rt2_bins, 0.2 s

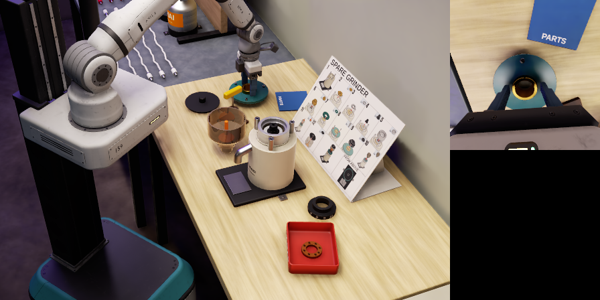R 200 580 43, 0 0 -100, 82 -57 0, 64. Base. Camera 1201 -1017 1343, -43 63 -64, 82 57 0

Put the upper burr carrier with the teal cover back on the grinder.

0 128 128 128 128 128 128 194 128 128 128
